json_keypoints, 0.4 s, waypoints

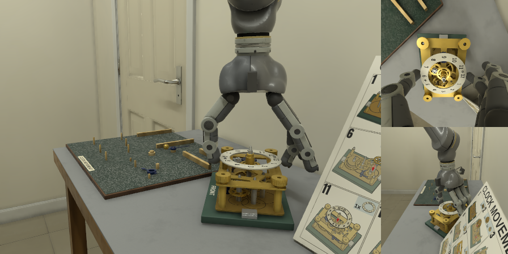R 620 1 91, 4 0 -100, 78 -62 3, 106, tips 0 -68 176, 30 95 176, 0 62 178, -30 98 175. Base. Camera 267 -438 267, 45 86 -22, 89 -46 1
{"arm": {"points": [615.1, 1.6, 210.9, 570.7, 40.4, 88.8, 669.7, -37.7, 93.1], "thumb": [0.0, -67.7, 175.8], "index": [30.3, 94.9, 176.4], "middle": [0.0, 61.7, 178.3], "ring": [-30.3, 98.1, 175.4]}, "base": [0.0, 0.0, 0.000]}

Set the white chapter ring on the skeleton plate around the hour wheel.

{"arm": {"points": [614.9, 0.7, 210.7, 565.7, 43.3, 88.5, 674.2, -42.3, 93.2], "thumb": [0.0, -75.3, 176.8], "index": [30.3, 98.9, 174.4], "middle": [0.0, 70.4, 178.3], "ring": [-30.3, 101.9, 173.4]}, "base": [0.1, 0.0, 0.000]}
